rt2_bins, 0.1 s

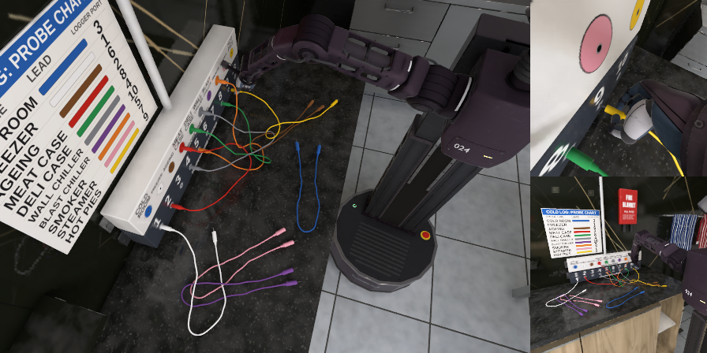R 68 -741 51, 34 -32 -88, -93 -22 -28, 1, tips 15 28 90, 17 47 91, 5 37 52, -8 36 47, -18 35 43. Base. Camera 758 -249 903, -43 -25 -87, -45 89 -3

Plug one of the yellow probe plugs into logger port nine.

0 128 128 128 128 128 128 255 128 129 127 128 127 127 128 128 128 128 128 128 128 128 128 128 128 128
